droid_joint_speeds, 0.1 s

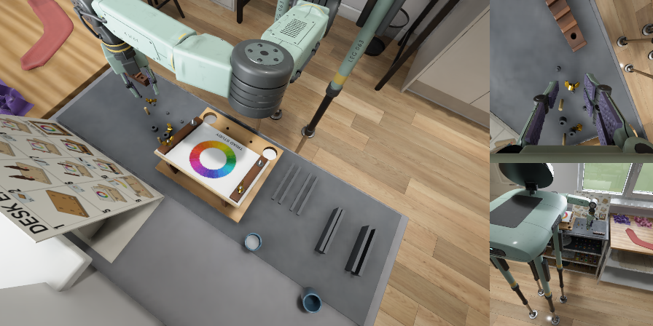R joints -14 104 89 107 76 87 26, 591 -310 839, 0 0 -100, -88 48 0, 42. Torso joints 592. Base. Camera 807 169 1375, -34 -18 -92, -57 82 5

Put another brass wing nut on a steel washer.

[0.00, -0.05, 0.08, 0.03, 0.07, -0.06, -0.06, 0.65, -0.002, 0.000, 0.000, 0.00]
